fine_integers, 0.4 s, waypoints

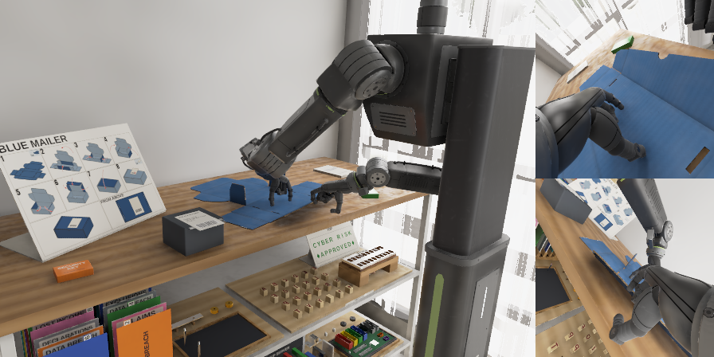R 329 19 34, 30 16 -94, 83 44 34, 28, tips 13 11 91, 13 68 91, 5 37 62, -8 34 55, -18 33 50. L 507 31 13, -13 1 -99, -4 100 2, 47, tips 14 0 104, 13 -81 104, 5 -37 63, -8 -34 55, -17 -33 50. Base. Camera -535 965 487, 74 -62 -27, -64 -77 2
32901,1886,3391,15129,25101,4453,2830,1282,1121,9050,1293,6751,9150,538,3671,6224,-832,3384,5544,-1833,3321,4989,50737,3110,1319,646,-30129,-194,4654,1393,15,10405,1259,-8123,10401,500,-3674,6257,-832,-3368,5532,-1747,-3252,5007,0,0,0

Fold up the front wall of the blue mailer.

33139,1260,3320,15015,25298,4232,3228,1282,821,9150,1293,7051,9250,540,3669,6231,-835,3383,5550,-1819,3322,4995,50609,3167,767,662,-30040,-408,3138,1214,-795,10400,1251,-7842,10471,529,-3672,6246,-848,-3411,5570,-1801,-3257,5023,-5,-2,0
